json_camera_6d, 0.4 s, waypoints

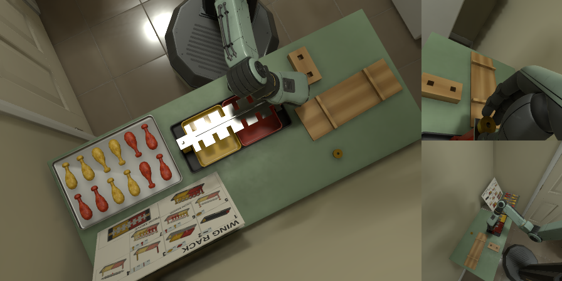R 202 -134 1031, 1 11 99, 100 -4 -1, 23, tips 19 35 149, 31 78 150, 8 76 151, -13 48 79. Base. Camera 2028, -1 -12 -99
{"arm": {"position": [0.202, -0.134, 1.031], "rotation": [-0.041, -0.993, 0.112, 0.999, -0.042, -0.007], "gripper": 0.023, "thumb": [0.019, 0.035, 0.149], "index": [0.031, 0.078, 0.150], "middle": [0.008, 0.076, 0.151], "ring": [-0.013, 0.048, 0.079]}, "base": [0.000, 0.000, 0.000]}

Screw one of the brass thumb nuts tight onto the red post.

{"arm": {"position": [0.202, -0.135, 1.032], "rotation": [0.426, -0.899, 0.097, 0.905, 0.422, -0.058], "gripper": 0.007, "thumb": [0.020, 0.045, 0.146], "index": [0.030, 0.072, 0.148], "middle": [0.007, 0.071, 0.148], "ring": [-0.013, 0.048, 0.075]}, "base": [0.000, 0.000, 0.000]}
